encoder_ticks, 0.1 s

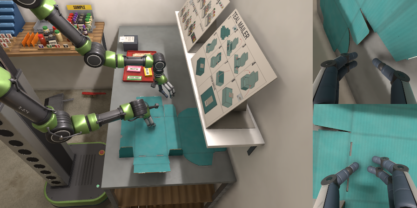R joints -23 9 77 36 -64 85, 550 20 841, 35 1 -94, 17 -98 5, 24, tips 0 -23 144, 12 25 147, -12 12 144. L joints 4 23 61 0 -84 -49, 668 195 864, 47 -46 -76, -53 54 -65, 34, tips 0 26 146, 12 -25 147, -12 -25 147. Torso joints 737. Base. Camera 516 -656 1806, 6 64 -77, 100 -6 2
1789,2152,2925,2458,1324,3019,24,0,-23,144,12,25,147,-12,12,144,2097,2315,2743,2053,1097,1490,34,0,26,146,12,-25,147,-12,-25,147,737,0,0,2048

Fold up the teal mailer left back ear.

1791,2149,2922,2458,1322,3013,35,0,-31,147,12,25,147,-12,19,146,2096,2317,2739,2053,1099,1491,34,0,26,146,12,-25,147,-12,-25,147,737,0,0,2048
